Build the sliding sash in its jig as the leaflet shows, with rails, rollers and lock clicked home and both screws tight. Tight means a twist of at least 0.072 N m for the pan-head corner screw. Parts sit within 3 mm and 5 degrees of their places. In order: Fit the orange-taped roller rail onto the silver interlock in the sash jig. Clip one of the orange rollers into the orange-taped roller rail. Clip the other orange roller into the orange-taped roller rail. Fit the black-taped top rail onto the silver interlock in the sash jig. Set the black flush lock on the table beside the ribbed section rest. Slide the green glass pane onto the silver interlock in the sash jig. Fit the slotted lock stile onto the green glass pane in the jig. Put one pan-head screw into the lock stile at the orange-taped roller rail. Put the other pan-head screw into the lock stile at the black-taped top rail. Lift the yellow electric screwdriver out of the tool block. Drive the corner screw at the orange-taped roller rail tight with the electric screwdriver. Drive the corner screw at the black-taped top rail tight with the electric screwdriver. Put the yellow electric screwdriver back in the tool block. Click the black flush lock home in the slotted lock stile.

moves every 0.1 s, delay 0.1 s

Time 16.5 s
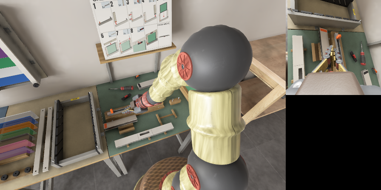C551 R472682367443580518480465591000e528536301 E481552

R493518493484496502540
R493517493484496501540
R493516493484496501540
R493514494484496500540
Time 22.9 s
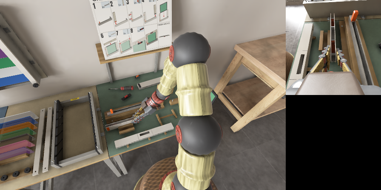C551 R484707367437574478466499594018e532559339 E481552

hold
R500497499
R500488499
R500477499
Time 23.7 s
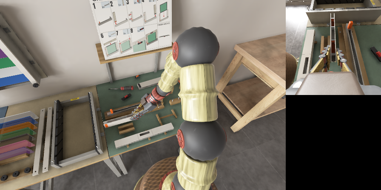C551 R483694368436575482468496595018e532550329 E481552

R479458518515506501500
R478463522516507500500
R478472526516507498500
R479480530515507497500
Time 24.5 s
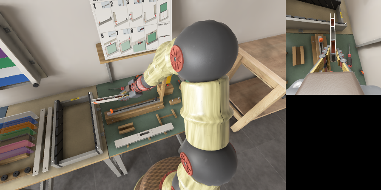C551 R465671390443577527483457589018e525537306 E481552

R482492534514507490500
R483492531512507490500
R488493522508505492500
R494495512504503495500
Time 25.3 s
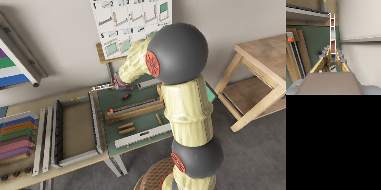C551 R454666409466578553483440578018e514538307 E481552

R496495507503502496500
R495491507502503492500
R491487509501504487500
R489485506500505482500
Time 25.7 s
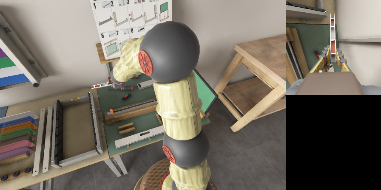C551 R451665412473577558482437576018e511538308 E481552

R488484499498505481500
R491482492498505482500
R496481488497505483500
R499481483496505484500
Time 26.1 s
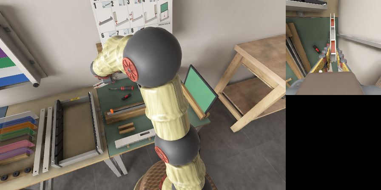C551 R447659413499582557471445579018e503540307 E481552

R499482480496504484500
R499481477495504484500
R499482475494504484500
R500483474494504483500
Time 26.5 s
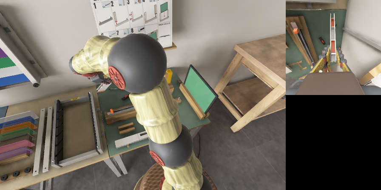C551 R446652404523584550465459584018e496542305 E481552

R501484473494505483500
R500484472494505484500
R500484471493505484500
R500485470492505484500
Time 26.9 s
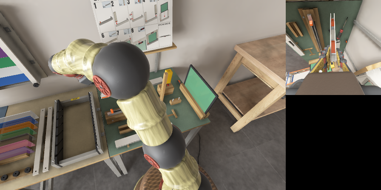C551 R445645392546580540462477590018e489546304 E481552

R499486470492504485500
R499488473493504486500
R500491477494504489500
R501497485496503492500
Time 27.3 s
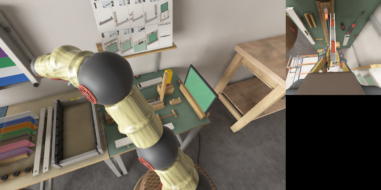C551 R444640379565571527465497593018e481551304 E481552

R502505493498501496500
R502507497
hold
R502499499500501500500
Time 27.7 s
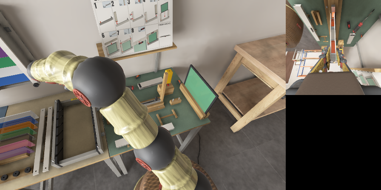C551 R444642375570568522467504594018e477554305 E481552

hold
hold
R501501500501500500500
R500506500502500500500
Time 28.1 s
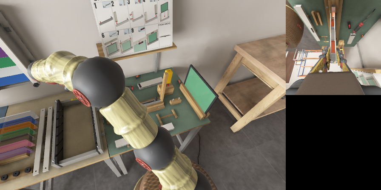C551 R444642375571568521468504595018e477554305 E481552

R500509500502500500500
R501510500
R502512500
R502516499
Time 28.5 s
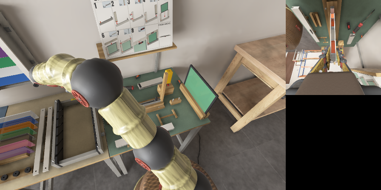C551 R444646375571567523468502595018e476556306 E481552

R501517499
R501516499
R502513499
R502512499
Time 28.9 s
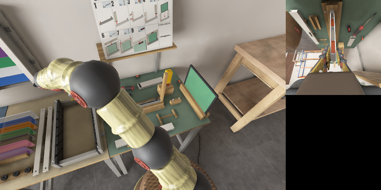C551 R444654375571567523468502595018e473558307 E481552

R502513499
R502514500
R502510500
R502504500
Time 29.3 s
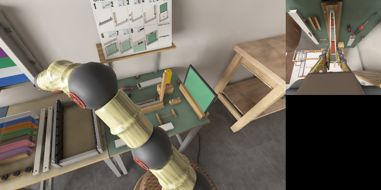C551 R442655376572566524468501595018e471560309 E481552

R502499500
R503495499
R503494498
hold
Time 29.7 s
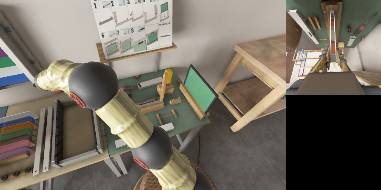C551 R443654376572566523468502595018e472559308 E481552

R502495498
hold
hold
R500498499
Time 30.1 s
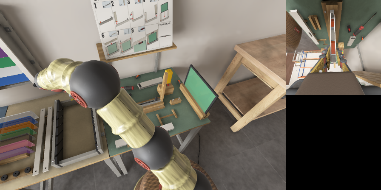C551 R444654375571567523468502595018e474558307 E481552

R499499498500500500522
R499500498
R500500499500500500500
R501499499
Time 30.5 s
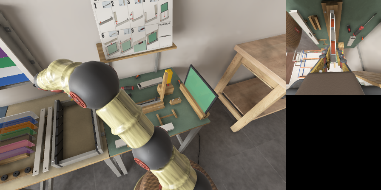C551 R443654375571566523468502595018e473559307 E481552

hold
hold
hold
hold
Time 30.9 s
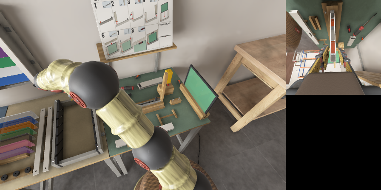C551 R443654375571566523468502595039e473559307 E481552

hold
R496494498
R488486495
R483478492501501501500
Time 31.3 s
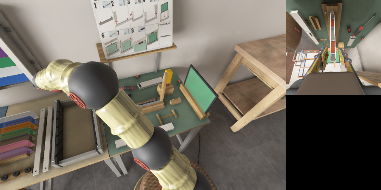C551 R442653374571566523468502595040e472559307 E481552

R482472491503503502500
R489470493505506504500
R499471495507510505484
R510472499509513506500
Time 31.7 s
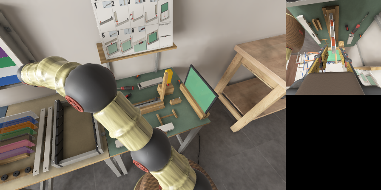C551 R436641372570568522474495596040e472558305 E481552

R515474502509514507500
R519476504510514507500
R521479506510514506500
R523481508510514506500
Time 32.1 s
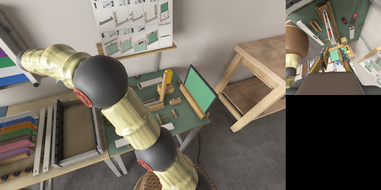C551 R442631373567572518496480598028e479552303 E481552

R524482510510515505500
R526482511510515505500
R526483512509515505500
R527483512509515505500
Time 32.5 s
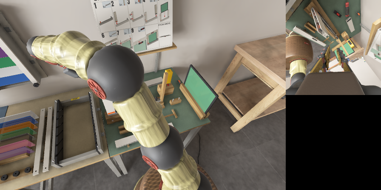C551 R452624378564575514520466592024e487547304 E481552

R527483512510515504500
R527483512510515504500
R527483512510515504500
R527483512509516503500
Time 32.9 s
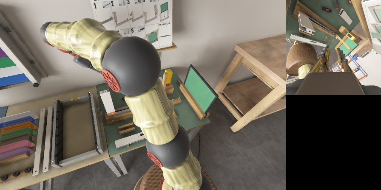C551 R463617383562578511542456579024e495543304 E481552

R527483512509516503500
R527482513509515503500
R527482512509516503500
R528482511509516502500
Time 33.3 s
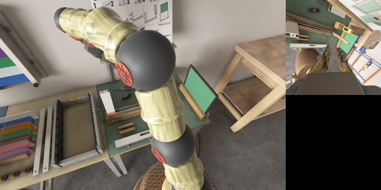C551 R474610389560580506562449560024e501541305 E481552

R528482512509516502500
R527482511509516502500
R527482511509516502500
R528482510509516501500
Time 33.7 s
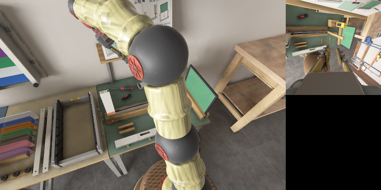C551 R485603394558581502576445536024e507539307 E481552

R529483510509516501500
R529484510509516501500
R529485510508516501500
R529487509508516501500
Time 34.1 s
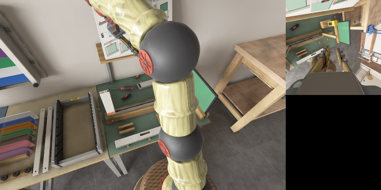C551 R497596399556583499582444508024e512539308 E481552

R530488510508517501500
R530488509509517501500
R530490509509516501500
R531492509508516501500
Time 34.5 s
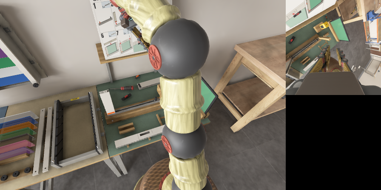C551 R510592403554584495582447480024e516539311 E481552

R532494509508516501500
R532496510508516501500
R532496509508517501500
R533498509508517501500
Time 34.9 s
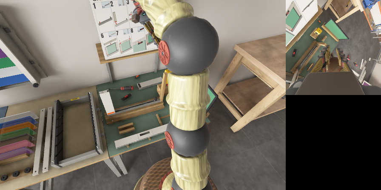C551 R523590408550586492575452454024e521539313 E481552

R534501509508516501500
R534504508508516501500
R534506508508517500500
R534508508508517500500
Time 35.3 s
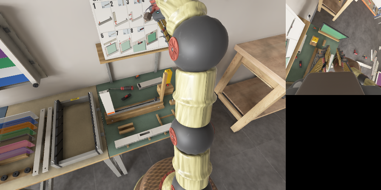C551 R537592412546588490561460432024e527539316 E481552

R534510508508516501500
R534512507508516501500
R535514507508516501500
R535516508508517501500
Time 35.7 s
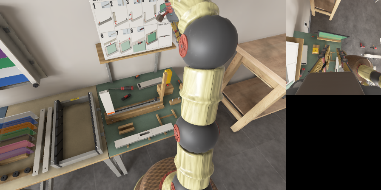C551 R552597416542590489542470414024e532540318 E481552

R535517508508517501500
R534518509508516501500
R534518509509516501500
R533519509509516501500
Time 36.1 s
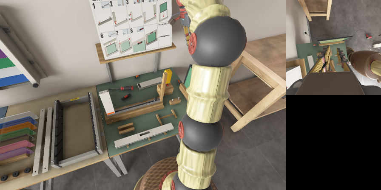C551 R567605420537592489519481404024e539542322 E481552

R532521510509516502500
R530523513509516502500
R528525517508516501500
R524527520508517501500
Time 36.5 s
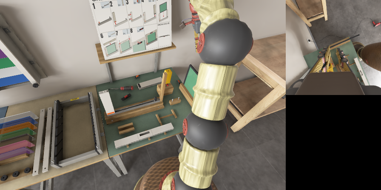C551 R581616426532594492494494400024e545545326 E481552

R520529523508517501500
R515529527507517501500
R511530530507517500500
R506533531507517500500
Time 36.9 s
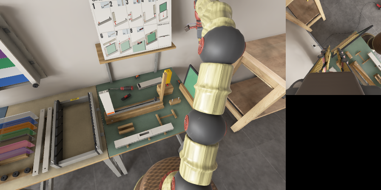C551 R590629438528596494468503405024e551554336 E481552

R502535531506517501500
R498538529505517501500
R495541527505517501500
R491543521504518502500
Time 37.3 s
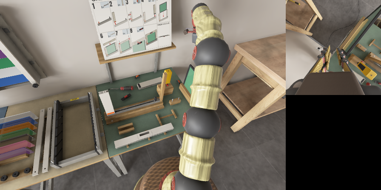C552 R591646451525597494444509418024e554570350 E481552

R487545515503518502500
R484547509502517503500
R481548504501517503500
R480548500500517503500
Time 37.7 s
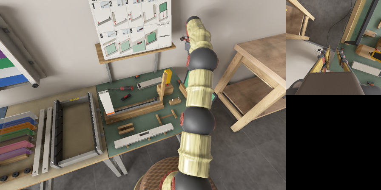C552 R585667458519598490424508436024e555585359 E481552

R480549496500517503500
R481547494500516504500
R482544492499515504500
R485536492499512503500
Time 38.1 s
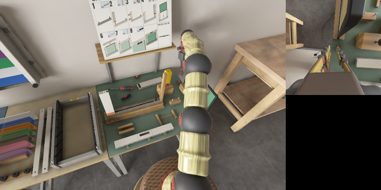C552 R577688457511598486410503457024e554595364 E481552

R489525493499508502500
R494511495500505501500
R497504496
hold
